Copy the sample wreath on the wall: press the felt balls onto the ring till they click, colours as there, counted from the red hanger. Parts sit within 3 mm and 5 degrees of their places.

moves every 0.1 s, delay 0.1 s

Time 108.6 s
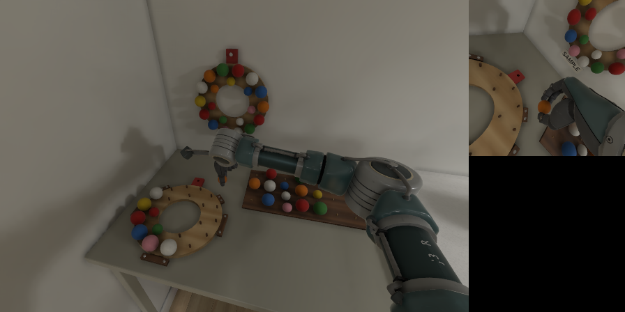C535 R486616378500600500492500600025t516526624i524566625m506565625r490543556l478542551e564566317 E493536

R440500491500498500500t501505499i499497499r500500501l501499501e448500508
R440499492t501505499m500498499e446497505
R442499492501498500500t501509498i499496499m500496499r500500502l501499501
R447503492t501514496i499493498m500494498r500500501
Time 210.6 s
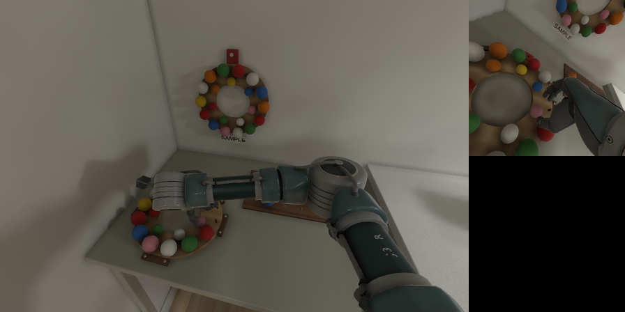C535 R474622349500600500537500593046t515516624i524578626m506577625r490541562l479539556e549567320 E493536

R531490527500495500500r500500502l501499502
R536494531500495500500r500500502l500500502e535493493
R538498533500495500500e533494492
R537499534500494500500l500500501e531496491
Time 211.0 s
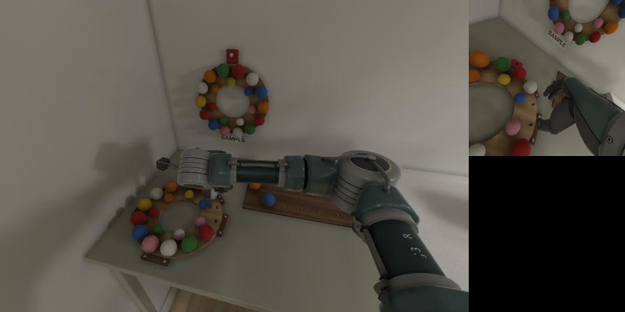C535 R486616359500600500531500595053t515513624i523581626m506580625r490541565l479539559e560564319 E493536

R537499534501494500500e527500491
R538499534501495500500e527498490
R538499534501495500500
R537499533500495500500
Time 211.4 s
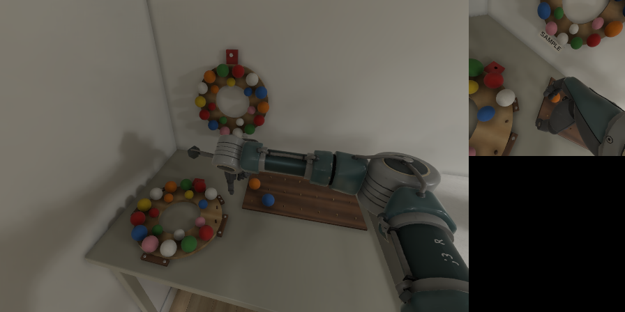C535 R501616374500600500523500597053t515513624i523581626m506580625r490541566l478539560e572562315 E493536

R533502529500494500500
R528506524501495500500
R520510517501496500500
R512511511501497500500
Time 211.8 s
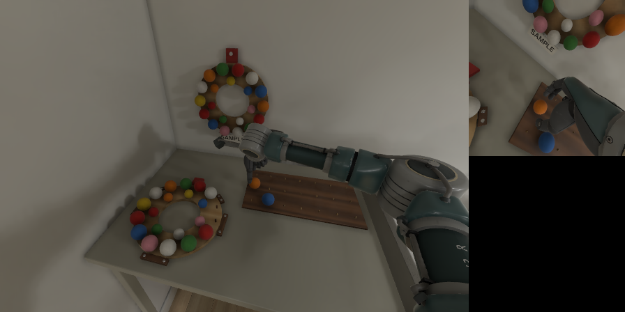C535 R514617386500600499516501599053t515513624i523581626m506580625r490541566l478539560e579562312 E493536

R505508505
hold
hold
R499501498
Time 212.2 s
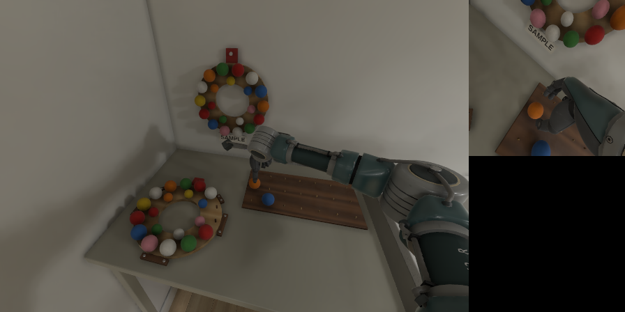C535 R518620390500600500513500599053t515513624i523581626m506580625r490541566l478539560e580564311 E493536

R499511498
R499521498e497507501
R499524498
R499520499
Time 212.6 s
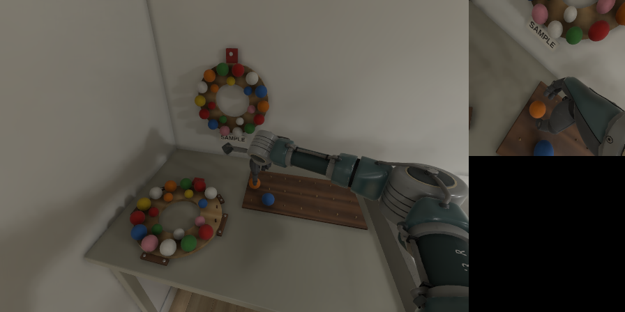C535 R518624389500600500513500599053t515513624i523581626m506580625r490541566l478539560e579566311 E493536

R499514499
R499507499t500503500i500497500m500497500
R499503499t500505500i500495500m500495500
Rt500505500i500495500m500495500
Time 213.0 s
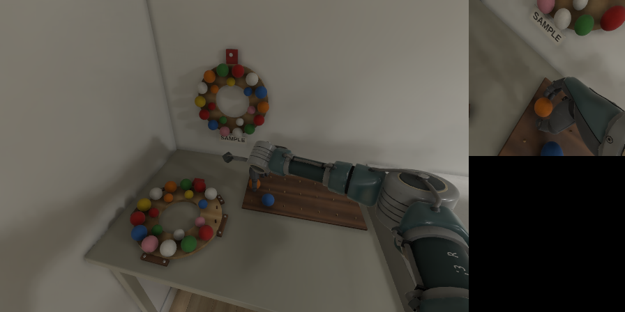C535 R518631389500600500513500599051t515514624i523580626m506580625r490541566l478539560e579569311 E493536

Rt500504500i500495500m500495500
Rt500504500i500495500m500495500
Rt500504500
R499498498t500504499m500499499
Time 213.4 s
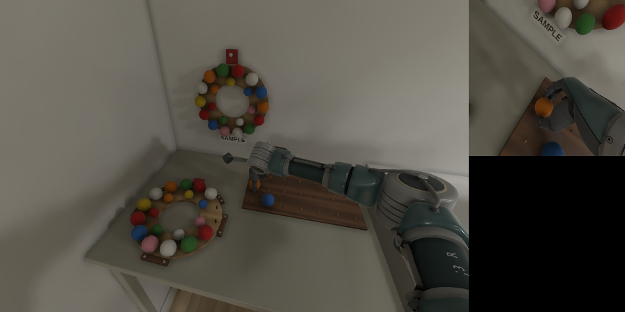C535 R518632389500600500513500599040t515519625i523574626m506573625r490541566l478539560e579569311 E493536

R499492498t501511498i500496499m500496499r500500498l501501498
R498483498t501516496i499492498m500493497r500500497
R495471495500499499500r500500497l501500497
R492465490500497499500t501516497i499490498m499491498r500500497l500500498
